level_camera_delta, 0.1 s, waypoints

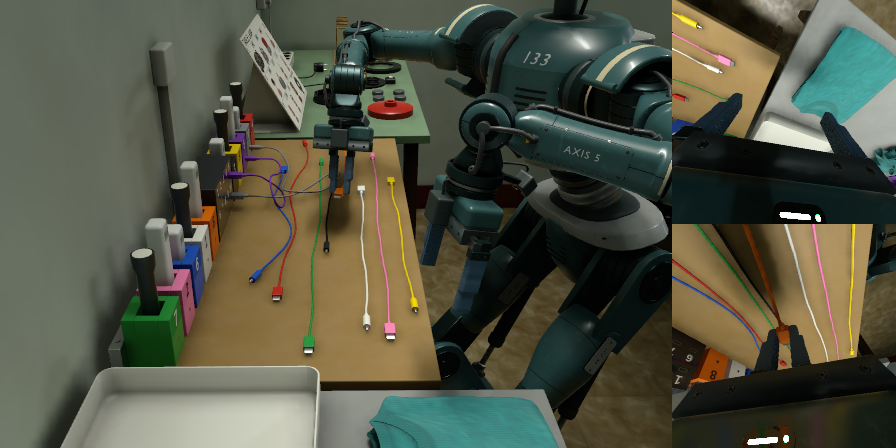R -2 540 1288, -9 94 -34, 97 1 -22, 16. L 131 458 788, -21 98 -5, 22 0 -97, 110. Base. Camera 638, -1 43 90, 100 2 0

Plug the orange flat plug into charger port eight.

R487452506500527500484 L500500500500500500500 B500500500
